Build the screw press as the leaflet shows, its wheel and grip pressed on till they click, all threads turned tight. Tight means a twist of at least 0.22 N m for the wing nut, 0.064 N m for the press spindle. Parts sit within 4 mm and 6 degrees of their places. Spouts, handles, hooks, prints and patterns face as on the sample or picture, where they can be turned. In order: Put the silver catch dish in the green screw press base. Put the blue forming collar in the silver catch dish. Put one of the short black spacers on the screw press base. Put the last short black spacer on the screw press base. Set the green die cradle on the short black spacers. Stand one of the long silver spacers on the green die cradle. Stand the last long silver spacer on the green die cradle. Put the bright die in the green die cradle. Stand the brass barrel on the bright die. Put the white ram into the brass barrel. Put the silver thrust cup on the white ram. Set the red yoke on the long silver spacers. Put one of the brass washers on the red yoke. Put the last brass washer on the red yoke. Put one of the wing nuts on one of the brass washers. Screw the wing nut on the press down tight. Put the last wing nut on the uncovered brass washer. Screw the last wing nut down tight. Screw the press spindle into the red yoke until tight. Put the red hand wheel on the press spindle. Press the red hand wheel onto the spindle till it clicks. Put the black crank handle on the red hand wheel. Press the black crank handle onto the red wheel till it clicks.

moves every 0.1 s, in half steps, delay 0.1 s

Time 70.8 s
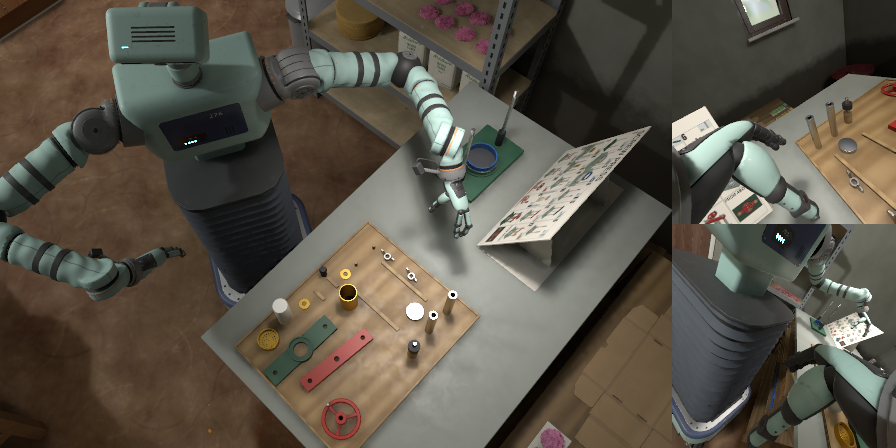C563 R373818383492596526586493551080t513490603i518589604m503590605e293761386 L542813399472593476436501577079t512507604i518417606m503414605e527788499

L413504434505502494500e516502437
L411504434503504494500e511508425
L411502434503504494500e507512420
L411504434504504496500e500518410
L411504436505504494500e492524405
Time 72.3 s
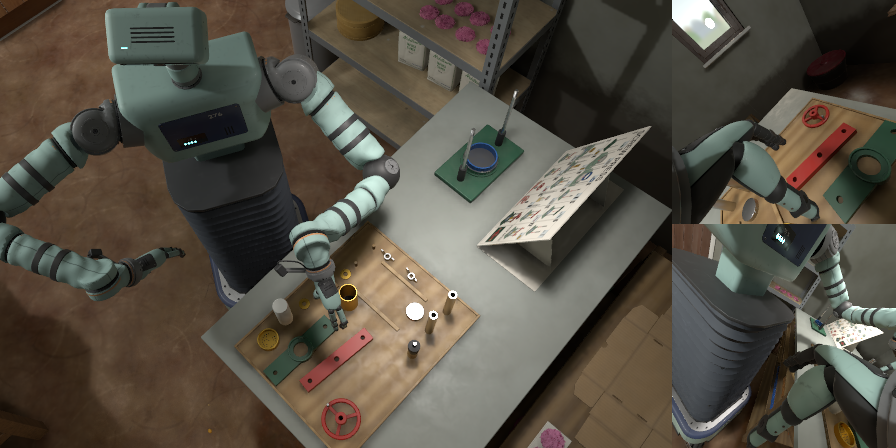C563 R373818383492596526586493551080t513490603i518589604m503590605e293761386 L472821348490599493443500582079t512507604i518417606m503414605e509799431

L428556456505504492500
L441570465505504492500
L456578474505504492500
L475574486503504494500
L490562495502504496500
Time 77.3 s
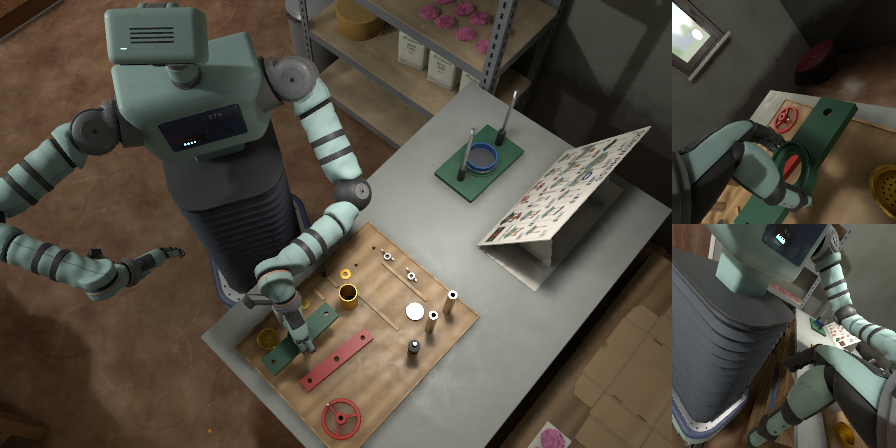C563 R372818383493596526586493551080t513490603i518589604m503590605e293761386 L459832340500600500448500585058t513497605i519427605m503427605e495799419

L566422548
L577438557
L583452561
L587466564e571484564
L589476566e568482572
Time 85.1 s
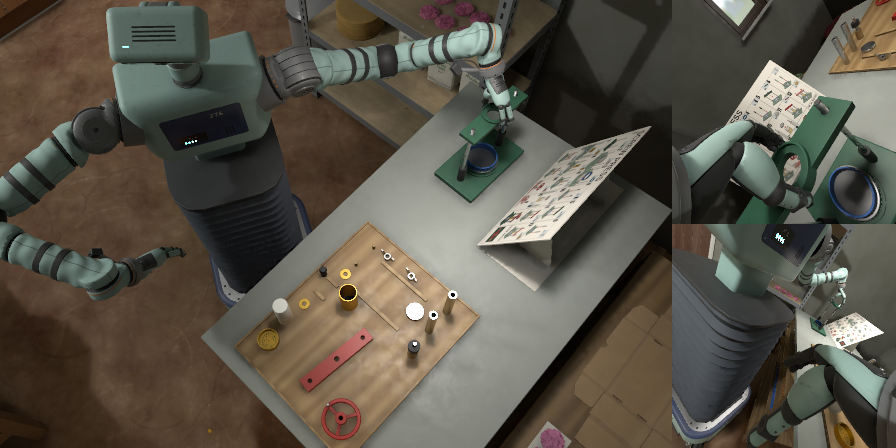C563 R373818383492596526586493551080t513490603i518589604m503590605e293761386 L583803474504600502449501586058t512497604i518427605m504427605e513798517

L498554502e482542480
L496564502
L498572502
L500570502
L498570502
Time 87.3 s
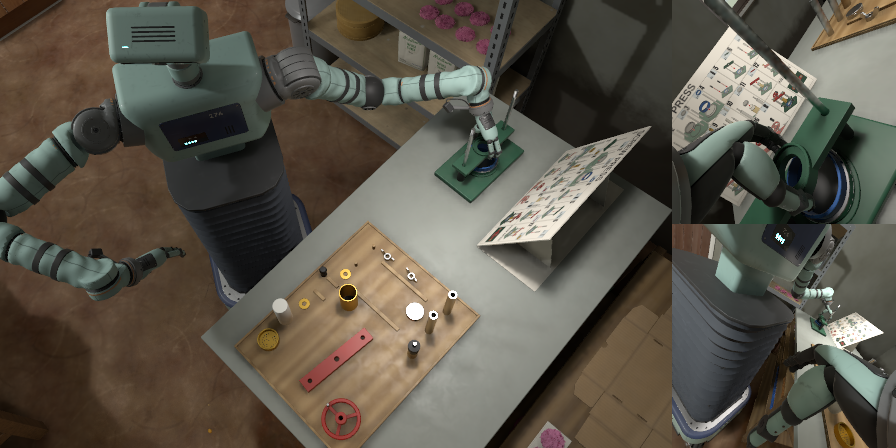C563 R373818383492596526586493551080t513490603i518589604m503590605e293761386 L582837474505600502449501586063t512500605i518425605m504424605e504815508

L498418500500502502500t500505500i500492500
L496400498500504502500t500502500m500495500e532454523
L495392494498506502500e536446521
L493390487498506502500e536440521
L488392481500506500500e534436521
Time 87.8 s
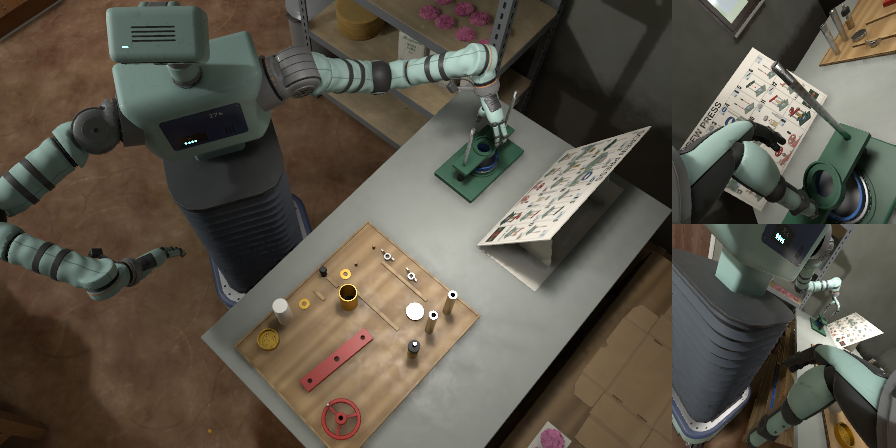C563 R373818383492596526586493551080t513490603i518589604m503590605e293761386 L582816473504600501451501587075t512505605i518417605m504417605e510805513

L483396470500506500500e533434517
L479400460498506502500e534434507
L472410447498506502500e530442499
L466424433500506500500
L459446420500506500500
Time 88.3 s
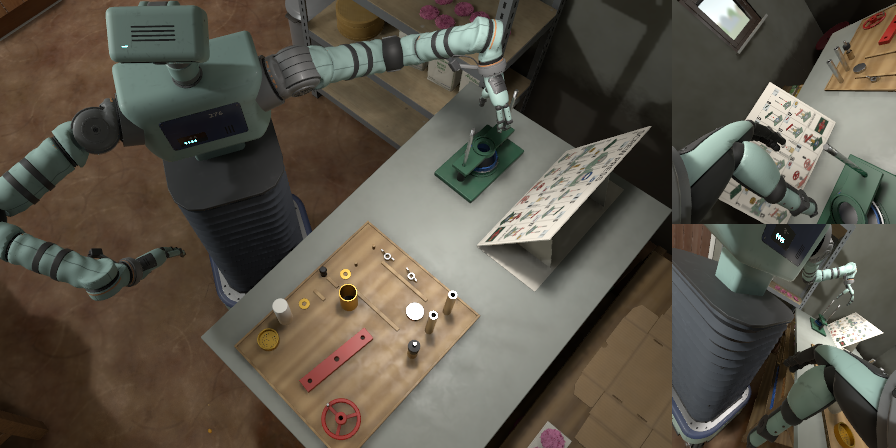C563 R373818383492596526586493551080t513490603i518589604m503590605e293761386 L576787461503600501457500590075t512504605i518417605m504417605e521784516

L455466412498506502500
L454480406498506502500
L452490403498506502500
L454498404498506500500e522488460
L456500402498506500500
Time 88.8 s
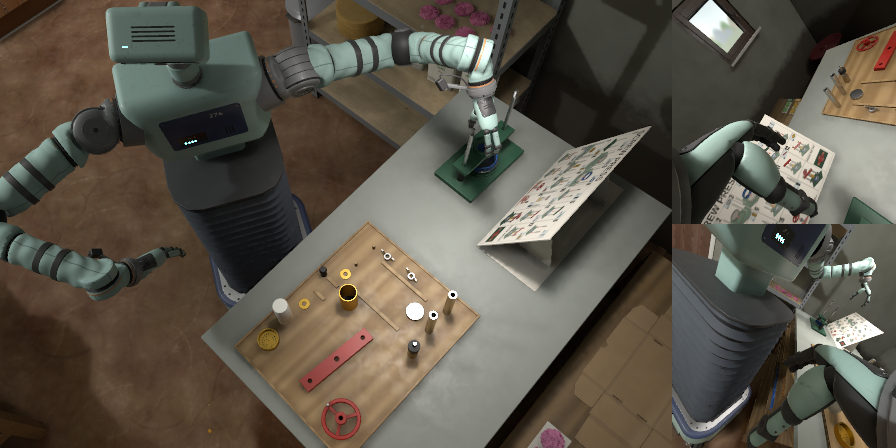C563 R373818383492596526586493551080t513490603i518589604m503590605e293761386 L565780438502600501461499592075t512504605i518417605m504417605e526777510

L457502400498506502500
L460508400496506502500
L464512401496506500500
L467518399498506500500e520470435
L472526401498506502500e516484431
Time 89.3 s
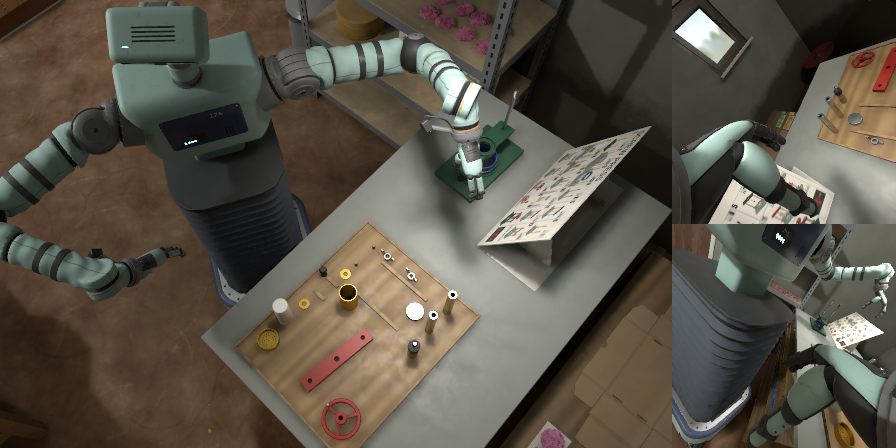C563 R373818383492596525586493551080t513490603i518589604m503590605e293761386 L555783410502600501466499594075t512504605i518417605m504417605e532768497

L478534404496506502500e513500423
L484544406e507528420
L490554409496504500500e499552414
L492562411496506500500
L493568415498506500500
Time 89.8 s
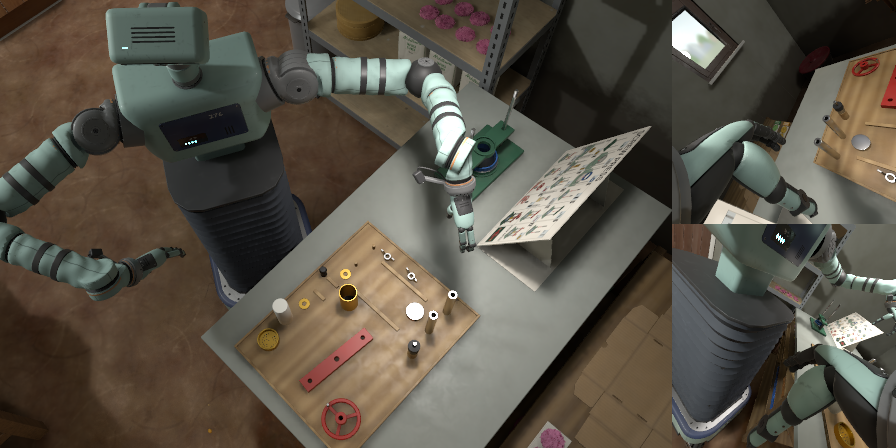C563 R373818383492596525586493551080t513490603i518589604m503590605e293761386 L549796381500600501471499596075t512504605i518417605m504417605e534774471

L495572421498506500500
L496572431498506498500
L497566448
L497556466498504498500
L498540482
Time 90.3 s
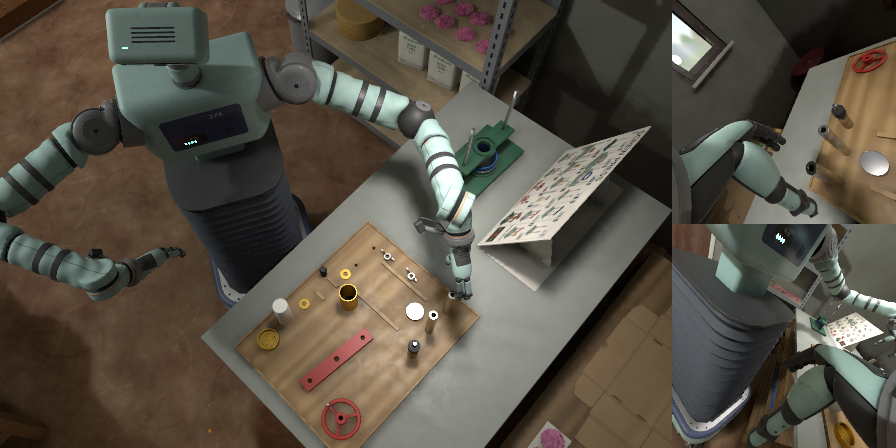C563 R373818383492596526586493551080t513490603i518589604m503590605e293761386 L549814364500600501474499597075t512504605i518417605m504417605e530784457

L497524494
L496512500
L498502500498500500500
hold
hold
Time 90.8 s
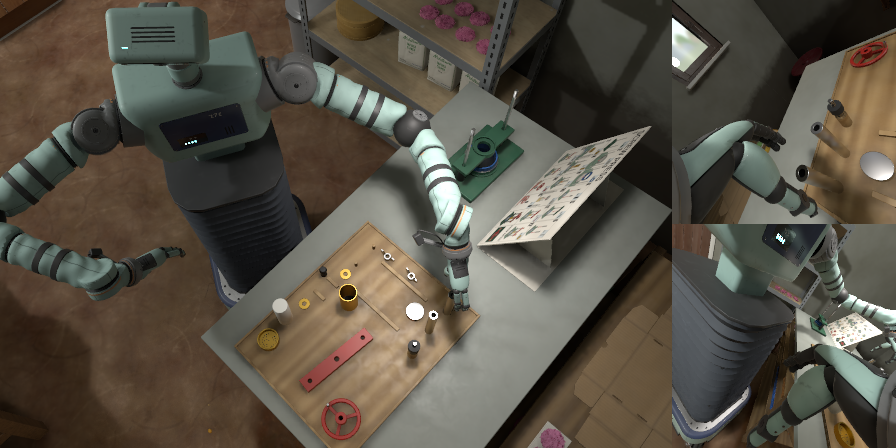C563 R373818383492596526586493551080t513490603i518589604m503590605e293761386 L549820362500600500476500597075t512504605i518417605m504417605e528787455

hold
hold
L500496504
hold
L500496502
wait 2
L500498502t500498500i500504500m500502500
L500500502t500492500i500509500m500508500
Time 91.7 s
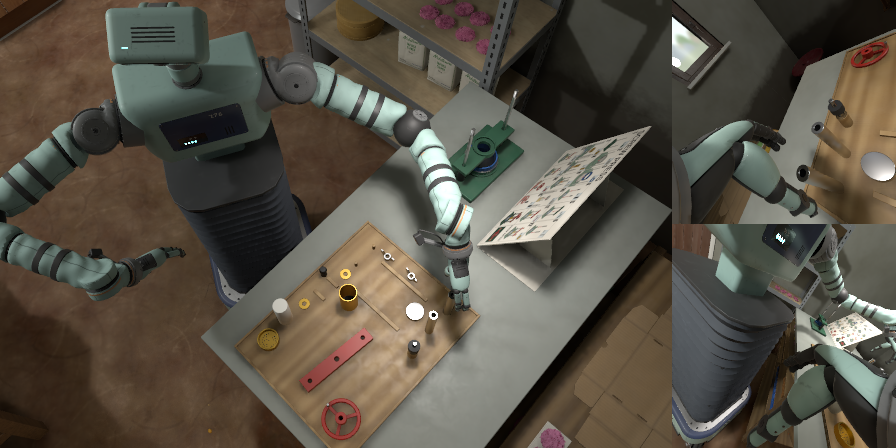C563 R373818383492596526586493551080t513490603i518589604m503590605e293761386 L549820362500600500476500597075t512504605i518417605m504417605e528787455

L500502502t500488500i500513500m500512500
L498502502t500489500i500512500m500512500
L498504502t500490500i500512500m500512500
L500504502t500489500i500505500m500510500
L500504502i500505500m500505500
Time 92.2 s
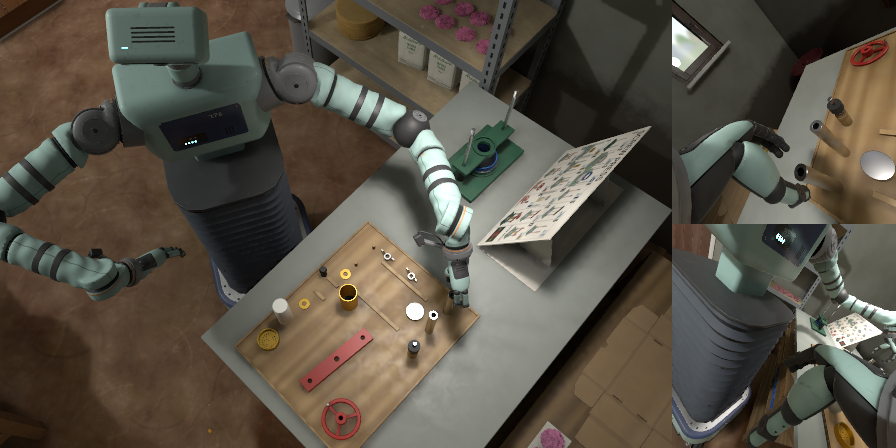C563 R373818383492596526586493551080t513490603i518589604m503590605e293761386 L549822362500600500476500597042t512489605i518434605m504434606e528788455

L500504502t500497500i500503500m500504500
L500506502t500501500i500501500m500501500
L498508502t501496499i500504499m500504499
L498514504t500498500i500501500m500501500
L500522504t501493499i500505500m500503500
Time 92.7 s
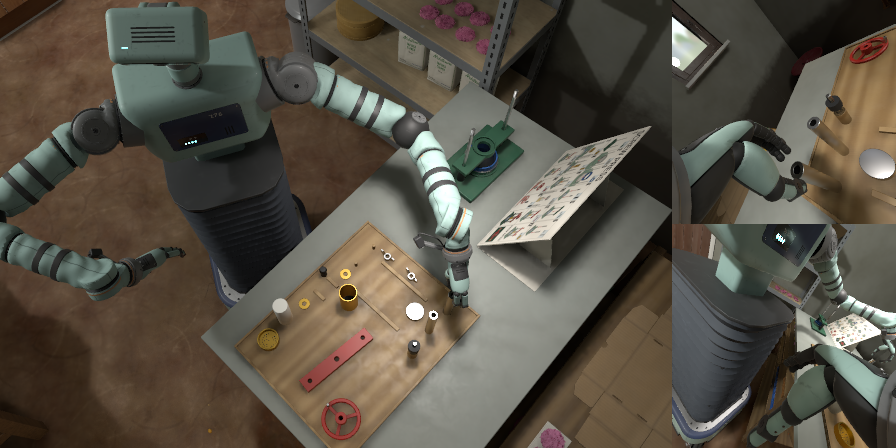C563 R373818383492596526586493551080t513490603i518589604m503590605e293761386 L549825362500600500476500597032t513483604i518438605m504439605e527790455

L500522502t500501500i500500501m500499500
L498518502t500501500
L498510502i500498500
hold
hold
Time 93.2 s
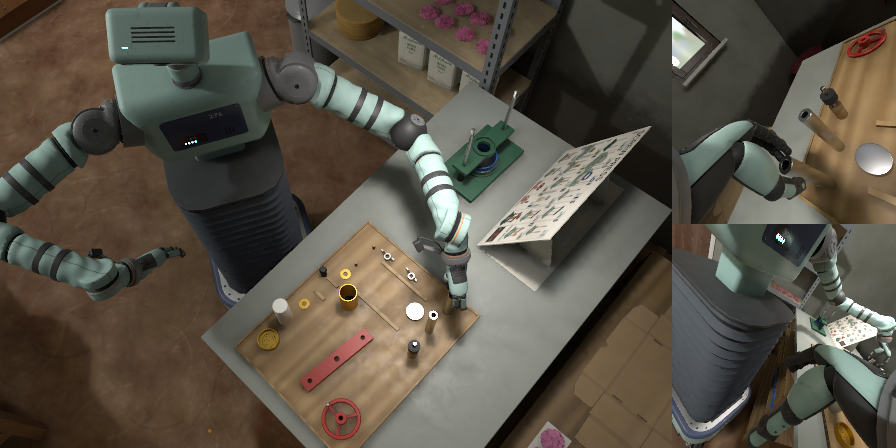C563 R373818383492596526586493551080t513490603i518589604m503590605e293761386 L549830362500600500476500597032t513483604i518438606m504438605e526792455

hold
Lt500495500i500505500m500505500
hold
Lt500495500i500505500
Lt500496500i500505500m500505500
Lt500496500i500505500m500505500
Lt500496500i500505500
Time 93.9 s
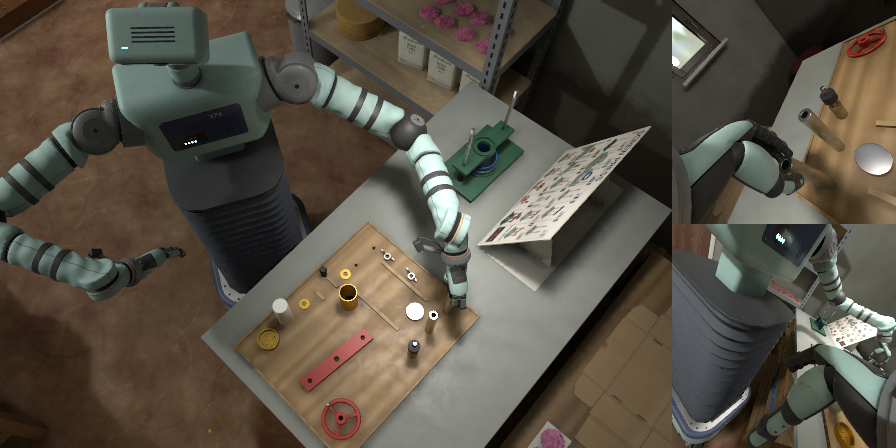C563 R373818383492596526586493551080t513490603i518589604m503590605e293761386 L549830362500600500476500597021t513478604i518444605m504444605e526792455

Lt500496500i500505500m500505500
Lt500501500i500501500m500505500
Lt500496499i500503499m500501500
Lt500490497i499506498m500501499
Lt501487497
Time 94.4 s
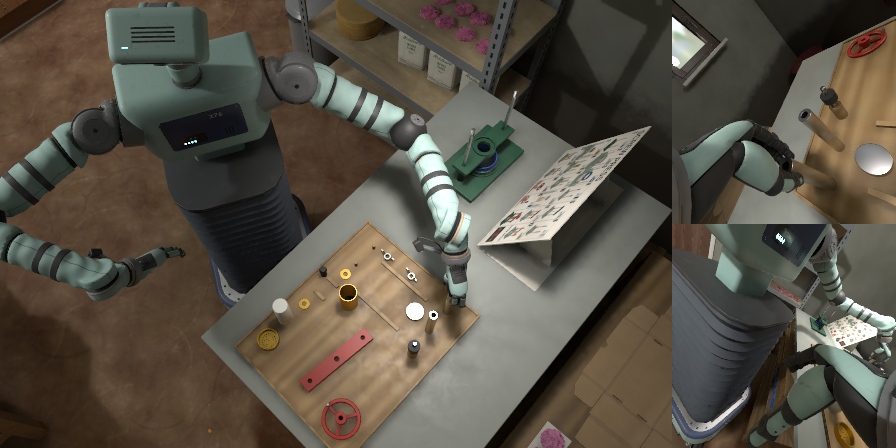C563 R373818383492596526586493551080t513490603i518589604m503590605e293761386 L549830362500600500476500597016t513477605i518448605m504448606e526792455

Lt501489497m500502498
L498492502t501489497i500507498m500504498
L498486502i500508497m500505498
L500472502
L500454504t501489497
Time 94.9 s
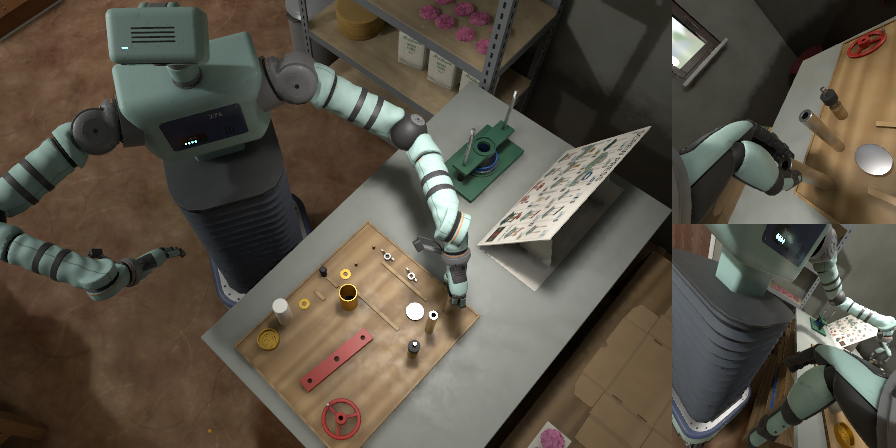C563 R373818383492596526586493551080t513490603i518589604m503590605e293761386 L549829362500600500476500597014t513474604i518448605m504447605e526791456

L506440523500492500500
L513436553500482500500t501487496i499508497
L521442578500474500500t501485495i499509497m500505498
L526448593500468502500
L530452597500466500500e517458584
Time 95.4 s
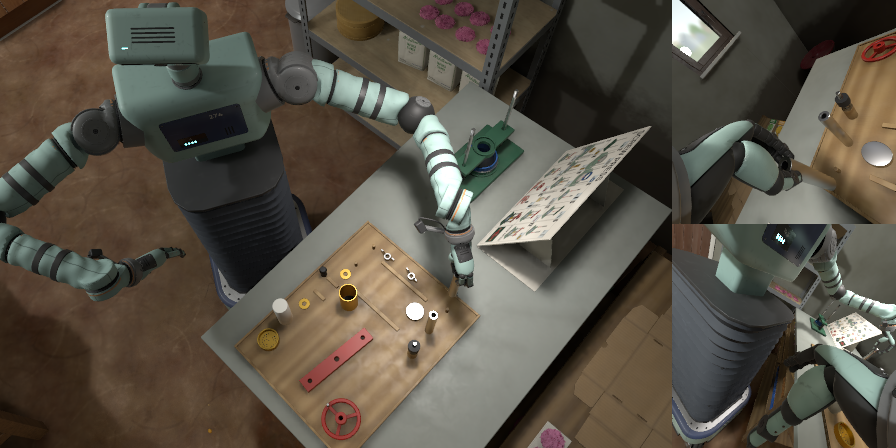C563 R373818383492596526586493551080t513490603i518589604m503590605e293761386 L553814374500600500461500592014t513474604i517448605m503447605e533781471

L530454597502466500500e511452579
L530454597502468502500e505444581
L530452597502468500500e499440578
L532450595502466500500e494448570
L534448593500466500500e491464559
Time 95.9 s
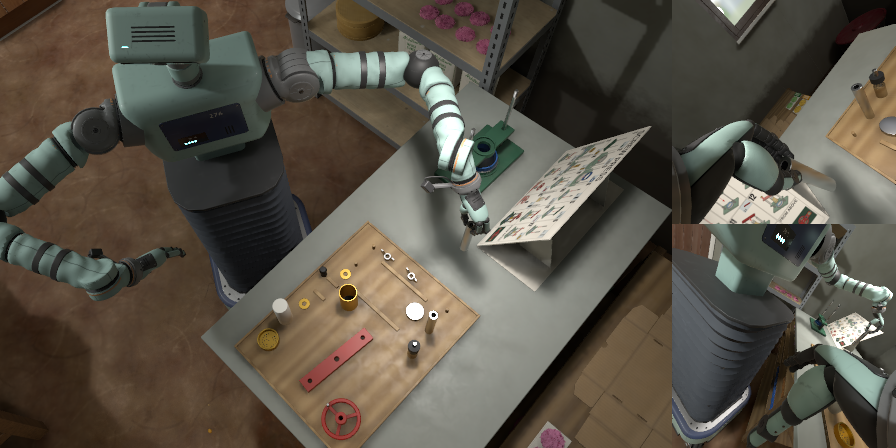C563 R373818383492596526586493551080t513490603i518589604m503590605e293761386 L562802400500600500435500576013t513474604i517448605m503447605e533767493

L534446589500466500500
L537444587502464500500
L541440588502464500500
L543440588502466498500
L543442588502466498500
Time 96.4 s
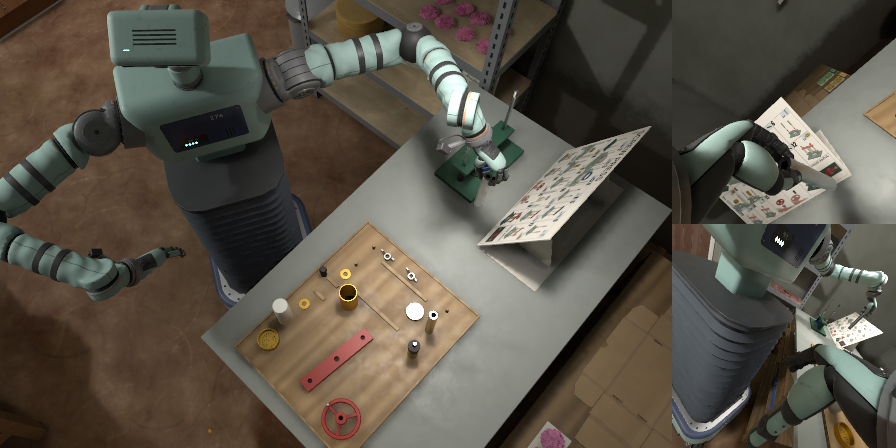C563 R373818383492596526586493551080t513490603i518589604m503590605e293762386 L571789422499600499415500553013t513474604i517448605m503447605e530765504

L542444590502464500500
L542444590502464500500
L540446592502464500500
L538450594502464500500
L536454595502464498500
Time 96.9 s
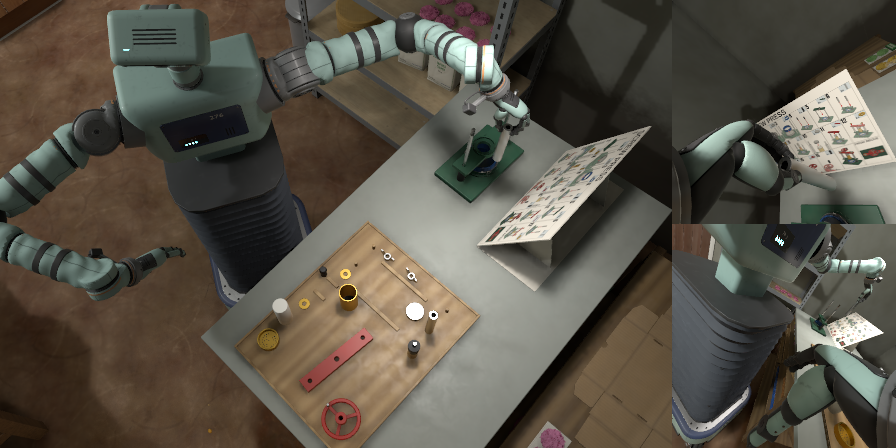C563 R373818383492596526586493551080t513490603i518589604m503590605e293762386 L584773448499600499402499521013t513474604i517448605m503447605e528763511

L536456599502464498500
L535460601502462500500
L533464601502464500500t500486496m501506498
L531470601502464498500
L528482591502468498500
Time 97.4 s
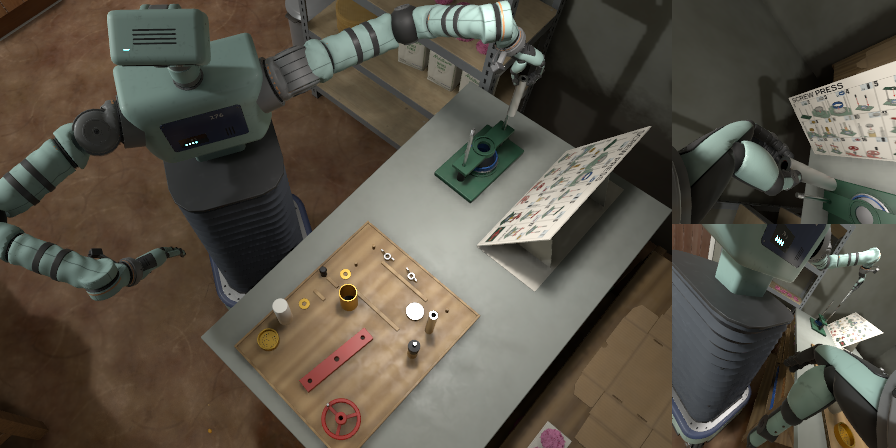C563 R373818383492596526586493551080t513490603i518589604m503590605e293762386 L593764471499600500400499491013t513474604i517448605m503447605e526761514

L522498574502472500500
L513508553500480500500
L507514531500488498500
L503510514502492498500
hold
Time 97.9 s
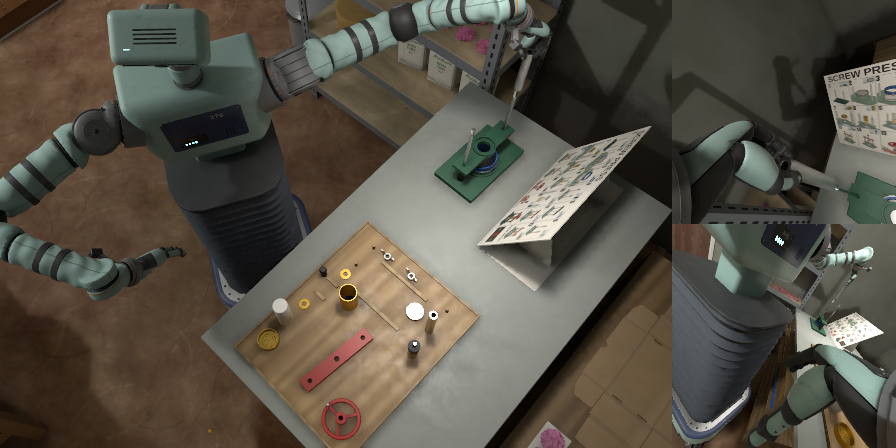C563 R373818383492596526586493551080t513490603i518589604m503590605e293762386 L599765488500600500405500469014t513474604i517448605m504447605e525762516

L496498504
hold
hold
hold
hold
